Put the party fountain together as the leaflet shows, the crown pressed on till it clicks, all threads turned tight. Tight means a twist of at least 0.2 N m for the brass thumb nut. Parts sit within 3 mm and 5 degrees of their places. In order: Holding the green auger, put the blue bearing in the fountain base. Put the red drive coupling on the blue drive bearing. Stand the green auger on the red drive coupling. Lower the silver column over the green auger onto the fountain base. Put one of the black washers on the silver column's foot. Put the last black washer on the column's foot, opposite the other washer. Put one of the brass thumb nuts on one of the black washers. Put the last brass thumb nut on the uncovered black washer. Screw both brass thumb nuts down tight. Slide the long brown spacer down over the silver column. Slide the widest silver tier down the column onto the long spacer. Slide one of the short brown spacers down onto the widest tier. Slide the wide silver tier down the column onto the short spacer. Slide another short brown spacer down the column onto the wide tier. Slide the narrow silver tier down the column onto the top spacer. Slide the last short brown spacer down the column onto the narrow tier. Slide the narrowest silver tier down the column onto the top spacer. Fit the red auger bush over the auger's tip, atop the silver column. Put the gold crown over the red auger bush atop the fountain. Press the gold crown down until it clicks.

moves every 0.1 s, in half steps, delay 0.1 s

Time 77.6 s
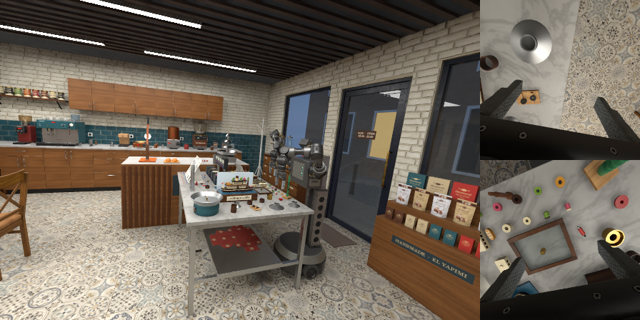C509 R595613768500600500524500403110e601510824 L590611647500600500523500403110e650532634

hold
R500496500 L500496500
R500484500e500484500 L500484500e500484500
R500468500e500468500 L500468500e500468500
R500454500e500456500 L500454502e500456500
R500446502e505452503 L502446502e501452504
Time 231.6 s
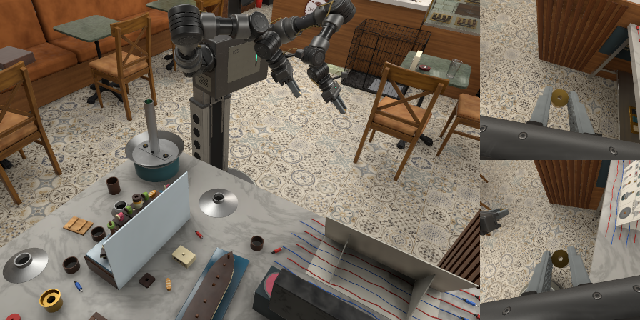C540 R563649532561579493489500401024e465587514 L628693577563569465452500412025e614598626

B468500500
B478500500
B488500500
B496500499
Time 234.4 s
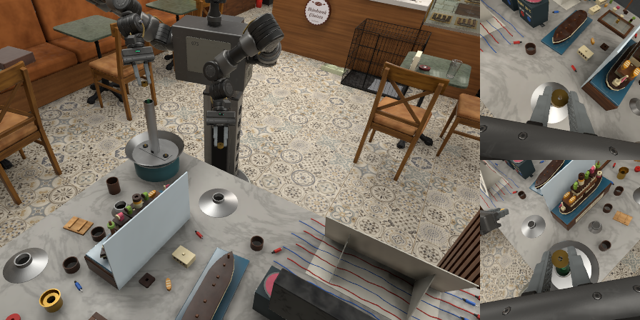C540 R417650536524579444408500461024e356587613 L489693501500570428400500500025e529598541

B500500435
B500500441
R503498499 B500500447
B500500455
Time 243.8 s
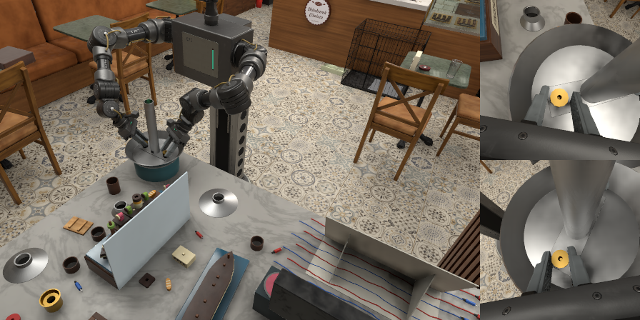C540 R410729547560580505509500400024e362638603 L432729531447576462441499581033e505645511

L499498493504444493500e356442569
L501498494503454495500e390448564
L503498495502468496481e426454551
R500500500
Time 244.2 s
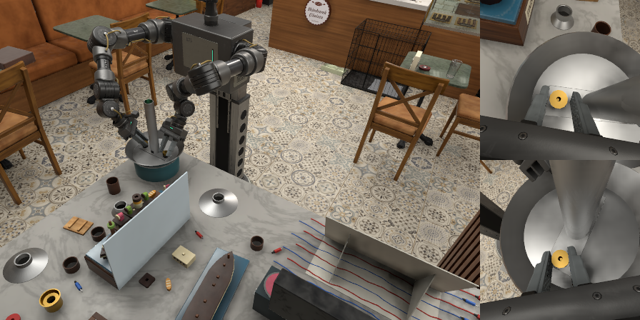C540 R410729547560580505509500400024e362638603 L432729531464578449418499557033e478635522

R503500499501510498500 L501502498499500497500
R503502499501540498500 L502502501501522498500
R502502496499570497500 L499504502501542498500
R502502496499586497500 L498504504501552498500
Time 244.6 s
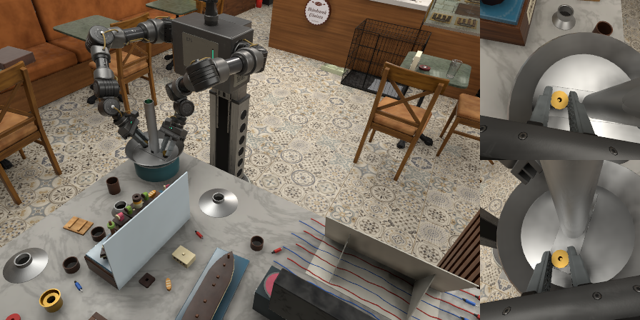C540 R410729547560579494491500400024e358639606 L432729530462579452421500562024e476632524

R500502496501592498500e441524561 L498504504501552498500
R500502496501592498500 L500504504503552499500
R500502496501594498500 L500504504503554499500
R499502497501590498500e499512502 L500504504501556498500e615536474
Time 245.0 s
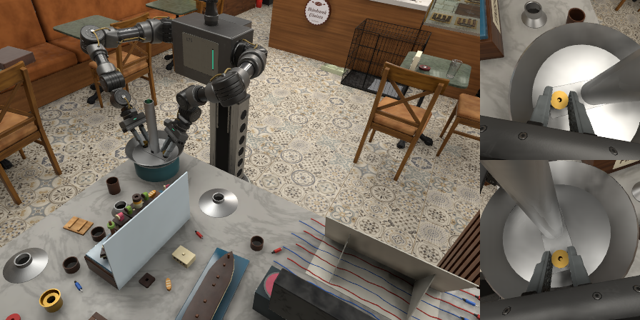C540 R409729546545579458433499426024e345643618 L431729531447579468448500585024e500638512

R499502497501582498500 L500504504501560498500
R498500499499574497500 L502504505500566500500
R498502499499568497500e546488452 L503504504500574500500e570510496
R498502499501562498500 L503504504501584498500
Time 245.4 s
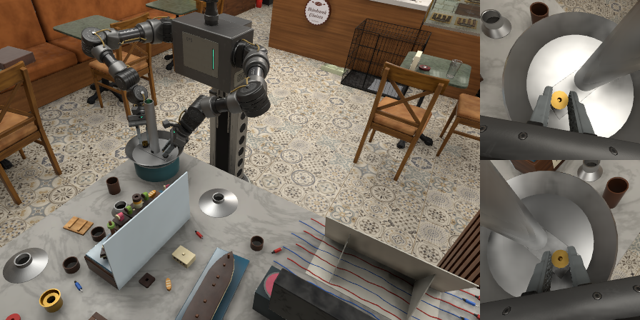C540 R408729546515579440403499474024e347644615 L431729532439579493489500599024e521645509

R500502500501556498500 L504504505501592498500
R500502500501554498500 L504504505501596498500
R499502502501554498500 L505504503500598500500e446478503
R499502502501554498500 L505504503500596500500
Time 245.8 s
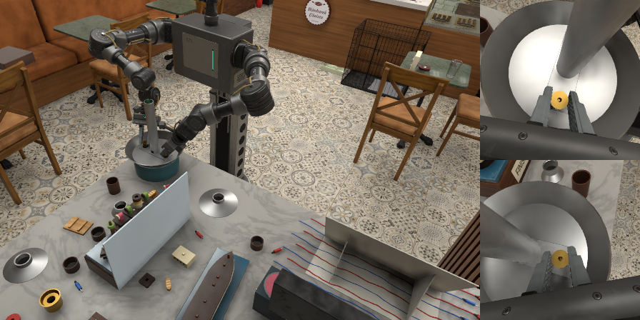C540 R408729545491579439401500515024e360641603 L431729533447579532551500586024e525644509

R499502502501554498500 L506502501500592500500
R499500502500548500500e586480457 L504502500500574500500
R499500502500538500510e576472467 L504502497498556499510
R499500502500520500509 L502502496498528499509
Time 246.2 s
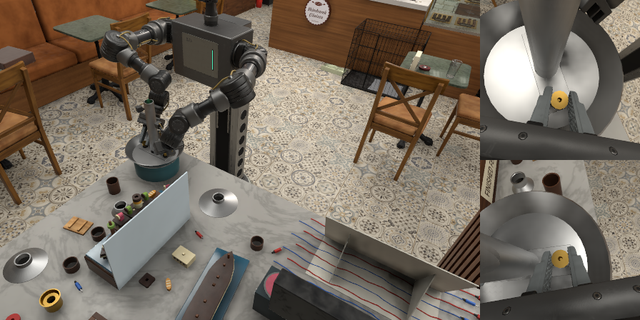C540 R407729546471579446412500548024e378638593 L432729534473579556590500543024e507638511

R502502501500502500500 L499502497500500500500
R500502500500474500500 L498502499500460500500
R503500499500452500500 L496500498500428500500
R503498499500442500500e402500553 L496498498500408500500
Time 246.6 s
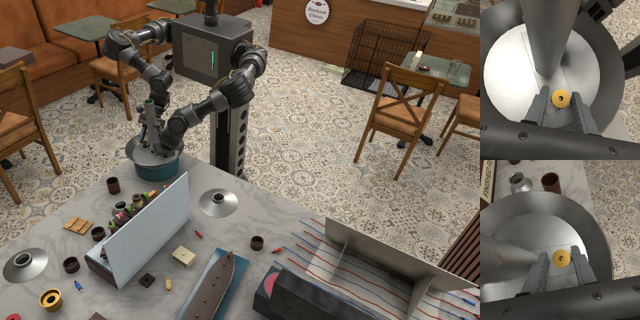C540 R407729545474579444409500542034e381636592 L432729533468579552585500552033e506638511

R504500500500442500500 L496498498499404502500
R504500502501444498500 L497500496499402502500e567522497
R504500502501446498500 L497500494500402500500
R502500501499444497500 L497500494500406500500
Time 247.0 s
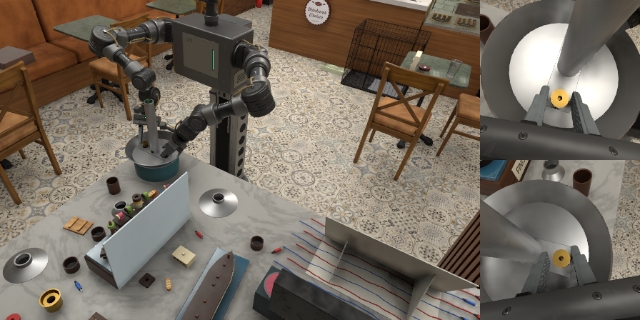C540 R408729546497579439400500505033e362637602 L431729533442579521534500594033e525644509

R503500499498440499500e436516557 L499498493498414499500
R504498500498432499500 L501500494498422499500
R506498501500426500500 L499500493497430501500
R504502505501418498500 L500502496500438500500e404474511
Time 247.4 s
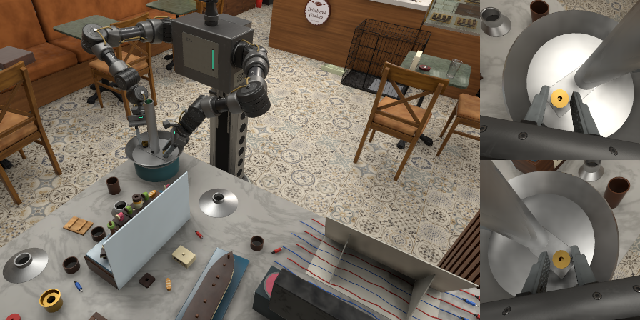C540 R409729546523579443408500462033e349640614 L431729532441579485476500597033e522645509

R503500504501412498500 L500500496500444500500
R503500504498406499500 L500500496498446499500
R504498505498404499500e531484467 L501500494498448499500
R503500506500406500500 L501498494498448499500
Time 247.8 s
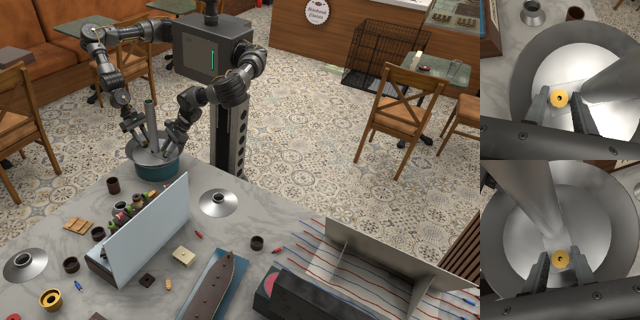C540 R409729546552579468447500415033e346640617 L431729531450579464441499581033e501640512

R502498505502412501500e561494439 L504498493498448499500
R504498505500428500500 L503498495498456499500
R503500506501448498500 L503498495499466497500
R502500505500472500500 L502500496499480497500
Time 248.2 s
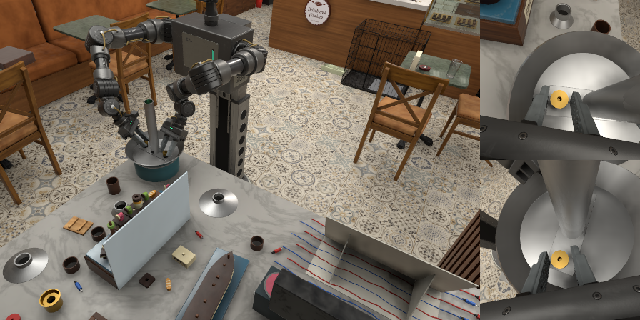C540 R410729547561579500501500400033e357639606 L432729531464579450419499558033e478634522

hold
R502500501500498500500
R500500500
hold
